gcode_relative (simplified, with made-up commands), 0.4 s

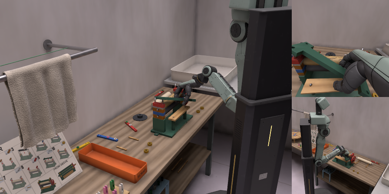R 400 181 166, -13 40 -91, 95 30 0, 40, tips 19 26 149, 30 86 150, 8 83 149, -13 48 79. Base. Camera -1041 852 866, 88 -27 -39, -31 -95 -3

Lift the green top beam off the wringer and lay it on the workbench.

G91 G1 X0.0 Y0.0 Z0.0 A0.0 B0.0 C0.0 S18.6
M100 (thumb) 0.0 9.8 0.0
M100 (index) 0.0 -10.0 0.0
M100 (middle) 0.7 -12.6 -0.2
